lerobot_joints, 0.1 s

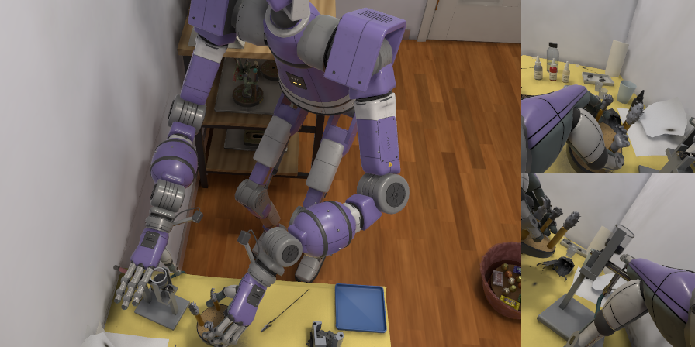R joints 55 11 -34 83 -2 -33 28, 649 -26 723, 46 17 -87, 84 23 49, 96, tips 47 -31 111, 26 149 89, 4 153 102, -18 145 97. L joints 54 30 -31 92 12 -39 87, 648 147 762, 45 -61 -66, -83 -55 -7, 61, tips 15 -10 123, 20 -86 125, 4 -86 125, -13 -98 121. Torso joints 347. Base. Camera 1001 507 1827, -54 -35 -76, -54 84 0
{"right_j1.pos": 55.4, "right_j2.pos": 11.2, "right_j3.pos": -33.7, "right_j4.pos": 82.5, "right_j5.pos": -1.7, "right_j6.pos": -33.0, "right_j7.pos": 28.0, "right_grip.pos": 100, "right_thumb_x.pos": 46.8, "right_thumb_y.pos": -30.6, "right_thumb_z.pos": 111.2, "right_index_x.pos": 26.3, "right_index_y.pos": 148.9, "right_index_z.pos": 89.3, "right_middle_x.pos": 4.1, "right_middle_y.pos": 153.2, "right_middle_z.pos": 102.0, "right_ring_x.pos": -17.6, "right_ring_y.pos": 144.7, "right_ring_z.pos": 97.3, "left_j1.pos": 53.9, "left_j2.pos": 30.1, "left_j3.pos": -30.8, "left_j4.pos": 92.3, "left_j5.pos": 11.9, "left_j6.pos": -39.3, "left_j7.pos": 87.4, "left_grip.pos": 64, "left_thumb_x.pos": 15.0, "left_thumb_y.pos": -9.8, "left_thumb_z.pos": 123.3, "left_index_x.pos": 20.0, "left_index_y.pos": -85.8, "left_index_z.pos": 124.8, "left_middle_x.pos": 4.1, "left_middle_y.pos": -86.2, "left_middle_z.pos": 124.7, "left_ring_x.pos": -12.6, "left_ring_y.pos": -98.0, "left_ring_z.pos": 121.3, "t1.pos": 346.8, "forward.pos": 0.0, "left.pos": 0.0, "turn_left.pos": 0.0}

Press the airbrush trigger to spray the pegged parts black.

{"right_j1.pos": 55.4, "right_j2.pos": 10.6, "right_j3.pos": -34.3, "right_j4.pos": 79.4, "right_j5.pos": -2.3, "right_j6.pos": -32.7, "right_j7.pos": 27.6, "right_grip.pos": 100, "right_thumb_x.pos": 46.9, "right_thumb_y.pos": -31.3, "right_thumb_z.pos": 110.7, "right_index_x.pos": 26.7, "right_index_y.pos": 143.2, "right_index_z.pos": 97.3, "right_middle_x.pos": 4.1, "right_middle_y.pos": 153.2, "right_middle_z.pos": 101.9, "right_ring_x.pos": -17.7, "right_ring_y.pos": 144.2, "right_ring_z.pos": 98.0, "left_j1.pos": 54.2, "left_j2.pos": 29.5, "left_j3.pos": -30.5, "left_j4.pos": 91.9, "left_j5.pos": 11.3, "left_j6.pos": -39.7, "left_j7.pos": 87.7, "left_grip.pos": 48, "left_thumb_x.pos": 18.4, "left_thumb_y.pos": -45.8, "left_thumb_z.pos": 116.3, "left_index_x.pos": 20.1, "left_index_y.pos": -64.1, "left_index_z.pos": 123.7, "left_middle_x.pos": 3.8, "left_middle_y.pos": -76.4, "left_middle_z.pos": 122.4, "left_ring_x.pos": -12.0, "left_ring_y.pos": -89.1, "left_ring_z.pos": 122.3, "t1.pos": 346.3, "forward.pos": 0.1, "left.pos": 0.1, "turn_left.pos": 0.0}
